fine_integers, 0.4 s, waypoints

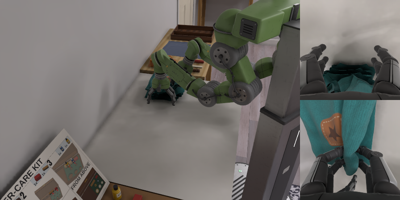R 485 137 84, 29 29 -91, -64 -65 -41, 5, tips 19 -12 144, 18 10 143, -18 7 143, -18 -11 144. L 429 283 56, 0 0 -100, 71 71 0, 121, tips 18 69 147, 18 -68 147, -18 -68 147, -18 68 147. Base. Camera -579 984 916, 70 -43 -57, -56 -83 -5
48532,13687,8408,-25343,10476,-2262,542,1880,-1165,14427,1842,977,14278,-1842,687,14335,-1842,-1130,14376,42914,28307,5555,11998,28994,17,12061,1838,6856,14675,1842,-6805,14654,-1842,-6806,14672,-1842,6821,14658,0,0,0

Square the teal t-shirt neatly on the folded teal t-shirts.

47938,12873,8384,-25344,10475,-2261,0,1872,1669,12705,1842,-2710,11712,-1842,-3164,11456,-1842,2867,11567,42906,28289,5564,11997,28994,24,12018,1839,6766,14678,1842,-6810,14612,-1842,-6800,14678,-1842,6812,14665,3,-6,-5
